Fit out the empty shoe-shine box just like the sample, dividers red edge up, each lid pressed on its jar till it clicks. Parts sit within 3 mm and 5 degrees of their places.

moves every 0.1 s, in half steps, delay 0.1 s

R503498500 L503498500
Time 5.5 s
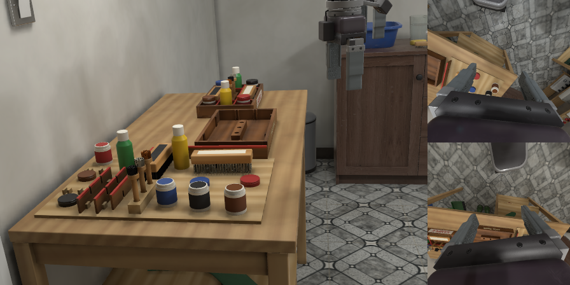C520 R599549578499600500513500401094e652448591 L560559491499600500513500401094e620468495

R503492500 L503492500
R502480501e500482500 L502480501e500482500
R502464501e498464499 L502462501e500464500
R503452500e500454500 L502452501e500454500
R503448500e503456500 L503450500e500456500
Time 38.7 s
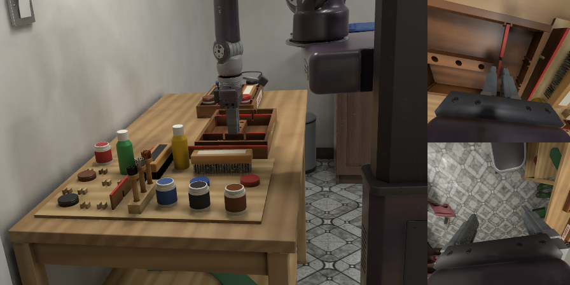C520 R644536566500600501400500510094e645435511 L506609578500600501480501402014e512482567

L468476449
L458490432
L452496427
L455500427
L464500440
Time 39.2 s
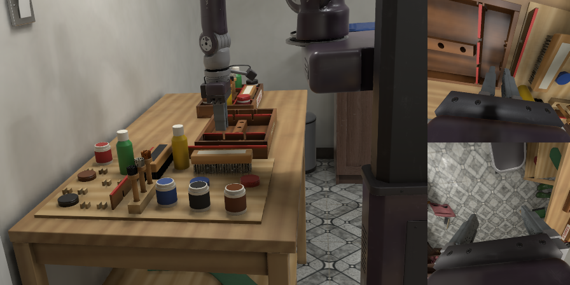C520 R644536565500600501400500510094e645435511 L496602564500600501480501402018e504476556

L477500459
L490500478
hold
hold
hold
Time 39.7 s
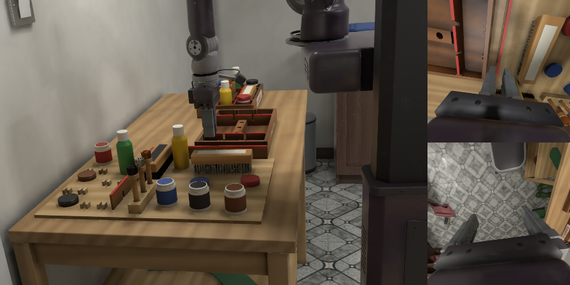C520 R644536565500600501400500510094e645435511 L489602555500600500480500402018e498476549

hold
hold
hold
L501498498
hold
L501498498500500500500
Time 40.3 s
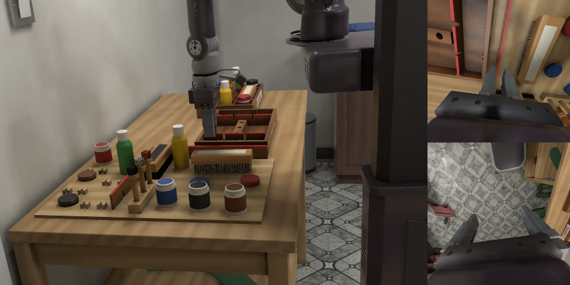C520 R644536565500600501400500510094e645435511 L490602555500600500480500402018e498476549

hold
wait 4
L500524500
Re501500498 L499546502e499548502
Re498500499 L500548503e504550498
Re502500501 L502532501502500501500e505534497
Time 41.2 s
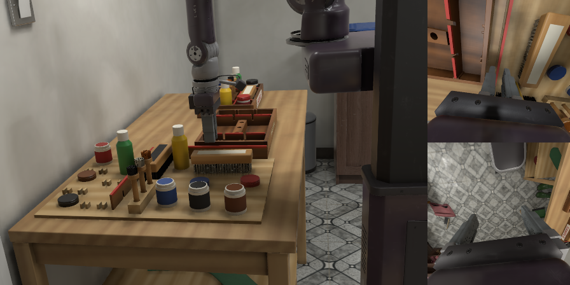C520 R644536565500600501400500510094e645435511 L489608555500600500480500402018e497481549

L501516498e500520500
Le498506499
hold
hold
hold
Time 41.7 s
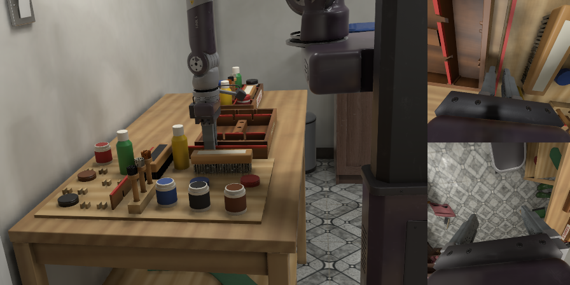C520 R644536565500600501400500510094e645435511 L489612556500600501480500402018e498486549

L503498500500500500482
hold
hold
hold
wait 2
Re501500498 L501464498e503468497
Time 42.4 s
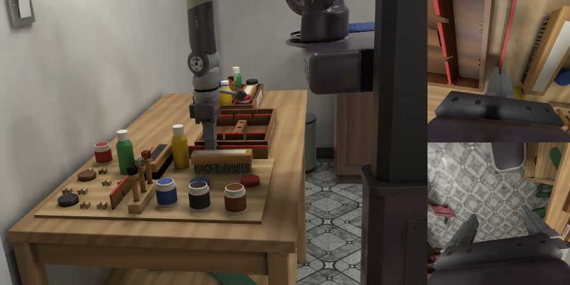C520 R644536565500600501400500510094e645435511 L489612556500600501480500402004e498486549

Re500502500 L503432500500502500500e505436497
Re500502500 L503422508500508500500e513428500
L507434517500518500500e523442501
L511454528500528500500e528464508
L512476535500536500500e523484517
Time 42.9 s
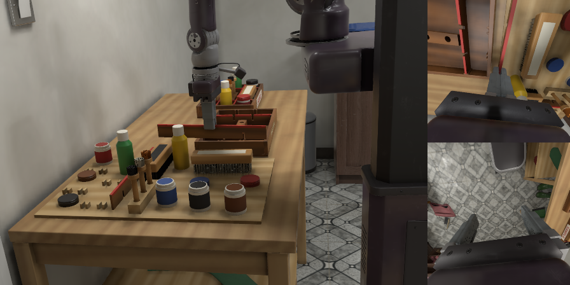C520 R644535565500600501400500510094e645435511 L490597558499600501471501404004e501473549

L511490539500538500500e519496521
L511494539500538500500e517502523
L511498539500538500500e516504524
L511498539500538500500e514506523
L511500539502538501500e514506523
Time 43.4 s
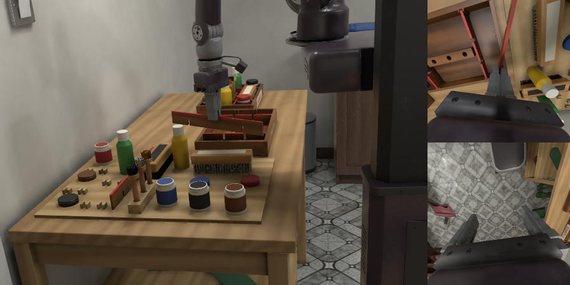C520 R644536565500600501400500510094e645435511 L493596569499600500440500420004e506471554

L513500537503538500500
L513500537503538500500
L511498539500538500500
L513498537500538500500
L513500537500538500500
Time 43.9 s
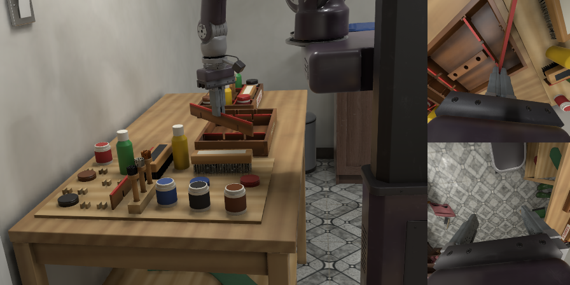C520 R644536565500600501400500510094e645435511 L496596580499600501416500446004e511473560

L513500537503540500500
L511498539503538500500
L513500537500538500500
L513500537500538500500
L511500539503538500500
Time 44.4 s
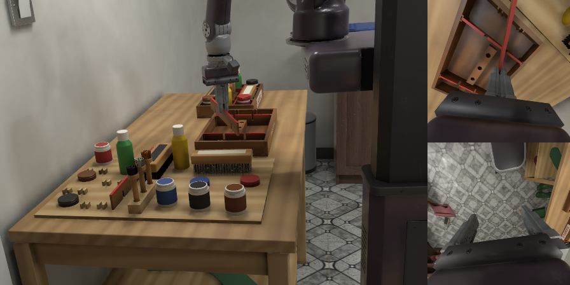C520 R644536565500600501400500510094e645435511 L499596590500600501402500480004e514475565

L513502537503538500500
L511508536500538500500
L511512533500534500500
L509514526502528501500
L507512519503520500500
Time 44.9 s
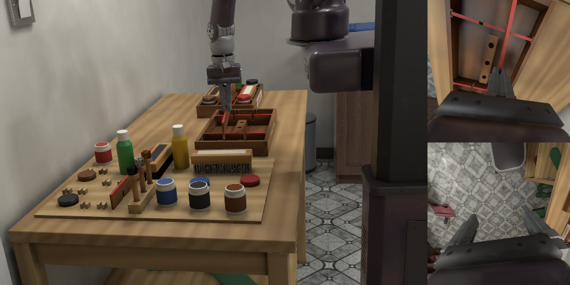C520 R644536566500600501400500510094e645435511 L502599600500600501401500513004e517479571

L505508510
L502500501
L501498496502500501500
hold
L501498498
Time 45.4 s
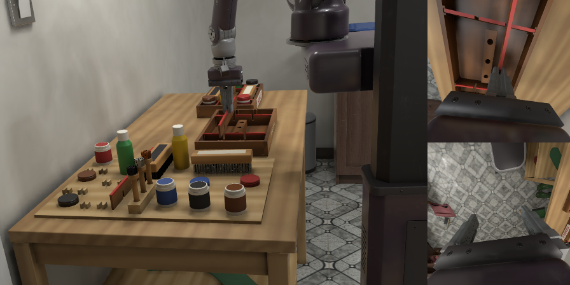C520 R644536565500600501400500510094e645435511 L503601602500600502402500520004e518482572

hold
hold
hold
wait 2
L501502498
L501506498
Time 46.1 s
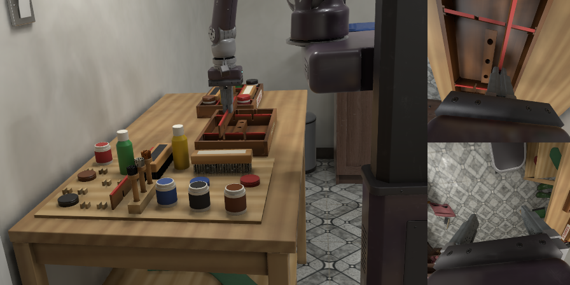C520 R644536565500600501400500510094e645435511 L503601602500600502402500520004e518482572

L501508496
L501508493
L502508494
L503506497499500502500
L501504498
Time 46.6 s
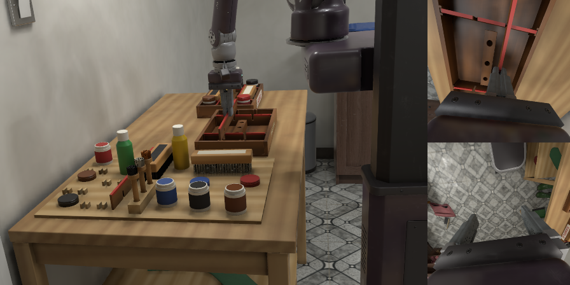C520 R644536565500600501400500510094e645435511 L503603601500600502402500520004e518484573

L502500501
L502498501500500500500
L501496498
hold
hold
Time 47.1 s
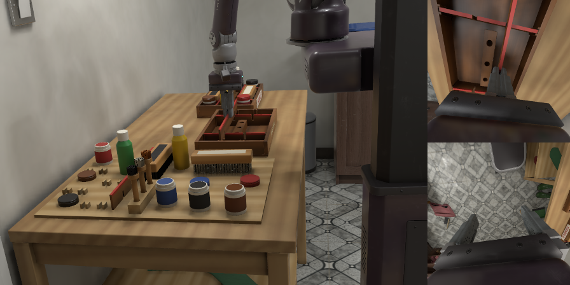C520 R644536565500600501400500510094e645435511 L503604602500600501402500520004e518484573

L501520498
L501540498
L501538498
L501526498500500500500
hold
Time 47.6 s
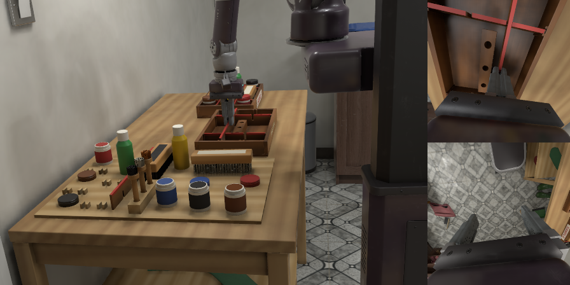C520 R644536566500600501400500510094e645435511 L503610602500600501402500520004e517490575

L501502498500500500510
hold
hold
hold
hold
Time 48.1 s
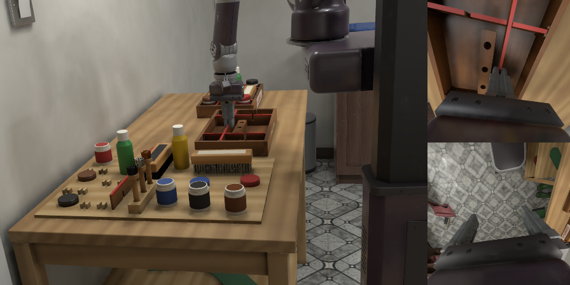C520 R644536565500600501400500510094e645435511 L503612602500600501402500520013e517491575

hold
hold
hold
hold
L497472492500500500514
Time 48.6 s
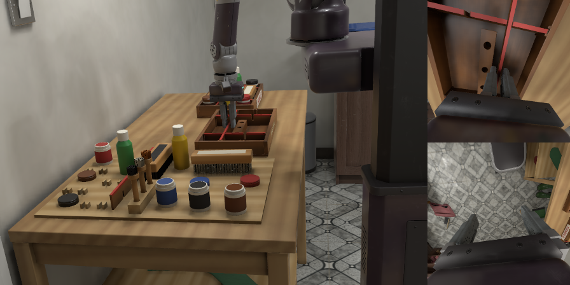C520 R644536565500600501400500510094e645435511 L503612602500600501402500520014e517492575

L490446481
L473440461
L459450441
L448458426
L443462416
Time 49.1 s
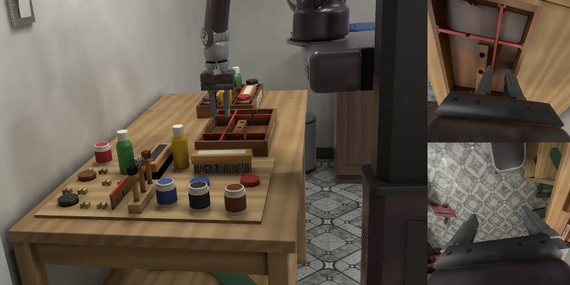C520 R644536565500600501400500510094e645435511 L496601592500600501402500520028e513481569

L440464414
L438466412
L439466411
L439466411
L438466412
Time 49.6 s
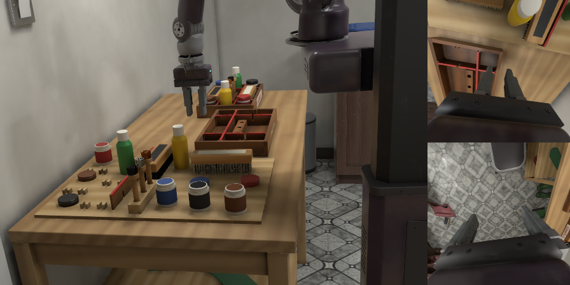C520 R644536565500600501400500510094e645435511 L479592570500600501402500520028e503472552

L438468412
L437476411
L436486408
L436500408
L437512411
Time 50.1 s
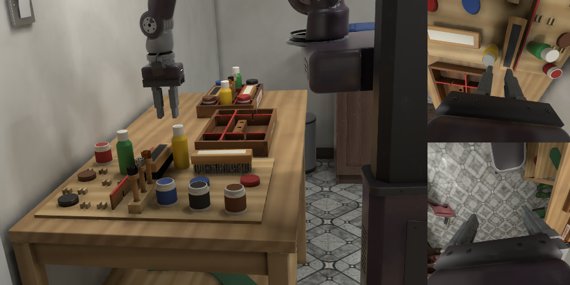C520 R644536565500600501400500510094e645435511 L462586547500600501402500520028e494468535

L441532415
L443546419
L446554425
L451552431499500502500
L463542445
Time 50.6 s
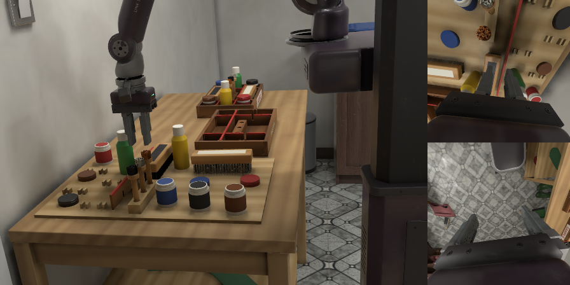C520 R644535565500600501400500510094e645435511 L446597526501600501402500520028e483479522

L474530459
L486514480
L495504493
hold
hold
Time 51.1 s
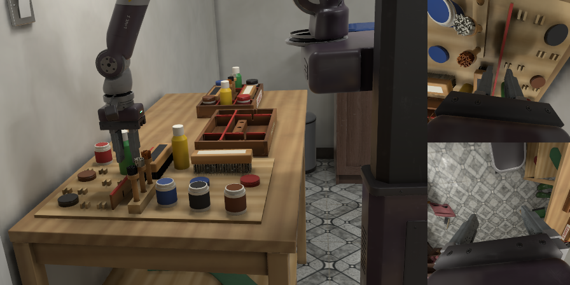C520 R644535565500600501400500510094e645435511 L441603519500600500402500520028e479487516

hold
hold
L502498501
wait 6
L503522500
L503544500502500501500
